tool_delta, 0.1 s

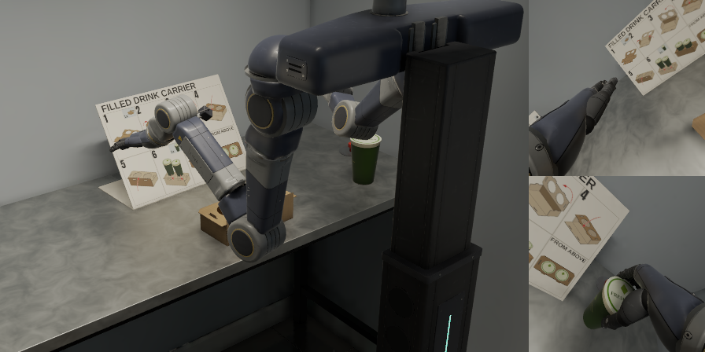R 17 726 1985, -12 98 13, -64 -18 75, 81, tips 14 2 126, 22 101 126, 3 95 126, -13 94 122, -28 96 107. L -272 670 1469, -12 98 13, 65 18 -74, 28, tips 56 -104 74, 27 -143 97, 4 -150 106, -17 -145 97, -40 -123 86. Base. Camera 1727, 0 42 91, 100 1 0

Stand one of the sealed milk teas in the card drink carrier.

R511501449500500500484t500529499i499481503m501490499r500497500l500500500 L499501499500500500500t500500500i500500500m500497496 B500500500
